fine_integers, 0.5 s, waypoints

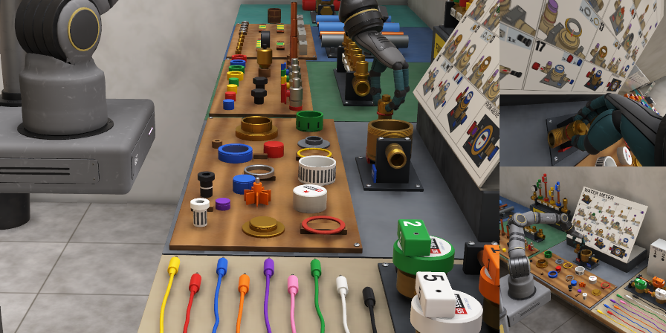R 573 65 922, -2 1 -100, 58 -81 -3, 16, tips 8 24 104, 21 52 105, 6 53 106. Base. Camera 389 -1261 1264, -3 95 -32, 100 3 0
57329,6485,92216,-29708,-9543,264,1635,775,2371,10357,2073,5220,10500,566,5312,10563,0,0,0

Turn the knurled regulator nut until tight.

57305,6473,92166,-30566,-6425,348,120,1914,4275,9755,1844,4399,10243,489,4210,10103,7,7,0
